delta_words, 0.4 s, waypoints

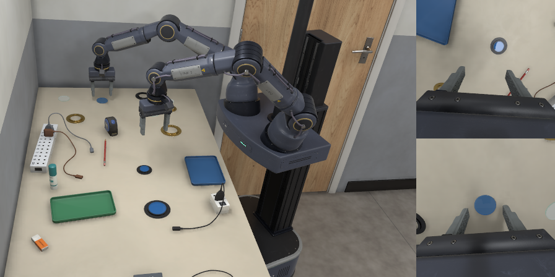R -359 1017 1833, 0 100 0, -96 0 -28, 66. L -85 901 1397, 0 100 0, -87 0 -49, 80. Base. Camera 1058, 7 55 83, 99 -13 0

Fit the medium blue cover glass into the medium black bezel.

R down 29 away 1 cw 1 L right 0 B500500500
